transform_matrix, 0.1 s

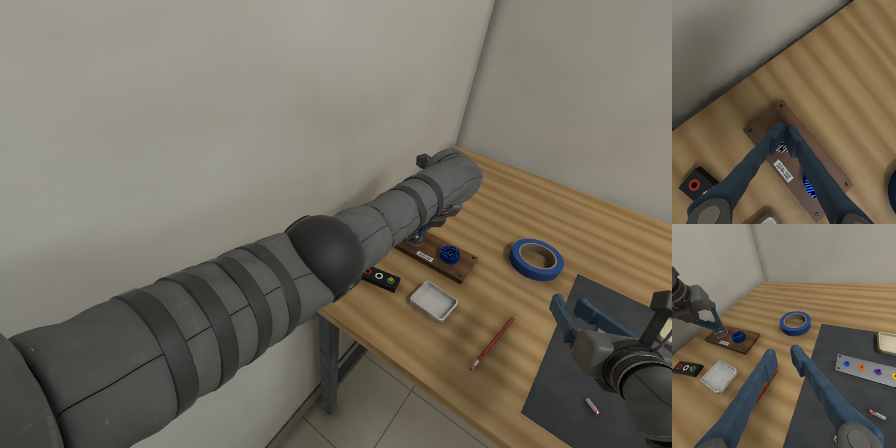R 563 -230 142, 87 13 -47, 14 -99 -1, 22. L 768 44 52, 40 16 -90, 37 -93 0, 0. Camera 119 35 639, 69 23 -68, 33 -94 1
right matrix: 0.468 0.140 0.873 0.563 0.062 -0.990 0.126 -0.230 0.882 -0.005 -0.472 0.142; gripper: 0.022
left matrix: 0.841 0.366 0.399 0.768 0.330 -0.931 0.158 0.044 0.429 -0.002 -0.903 0.052; gripper: 0.000

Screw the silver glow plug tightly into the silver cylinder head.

left matrix: 0.861 0.317 0.399 0.769 0.286 -0.949 0.135 0.043 0.421 -0.002 -0.907 0.051
